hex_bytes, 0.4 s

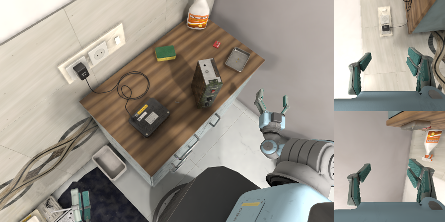R 471 816 427, 22 1 98, -98 -1 22, 92. L -246 777 41, -24 0 97, -9 100 -3, 90. Camera 952, 4 92 39, 100 -4 0

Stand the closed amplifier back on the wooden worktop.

7EA77D84A84D7FD7F23B480080080080080080040C
